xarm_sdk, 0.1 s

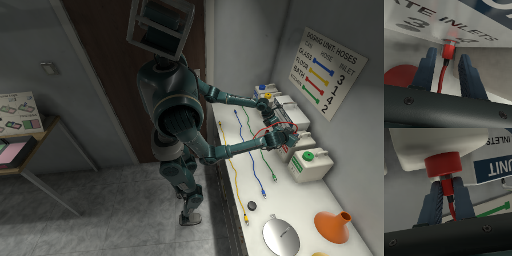R 611 -166 191, 83 37 -41, -40 91 0, 16. L 622 -50 85, 46 -41 -79, -8 -90 42, 30. Base. Camera 51 -711 875, 6 72 -69, 98 -16 -7
right.set_servo_cartesian([611.2, -165.5, 191.3, -179.9, 65.9, -156.1])
right.set_gripper_position(121)
left.set_servo_cartesian([621.8, -49.6, 85.0, 152.0, -26.6, 8.4])
left.set_gripper_position(232)
base.move(0.0, 0.0, 0.0)

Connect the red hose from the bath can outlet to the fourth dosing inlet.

right.set_servo_cartesian([611.1, -165.6, 191.3, -179.9, 65.8, -156.2])
right.set_gripper_position(232)
left.set_servo_cartesian([621.8, -49.6, 84.9, 152.1, -26.6, 8.4])
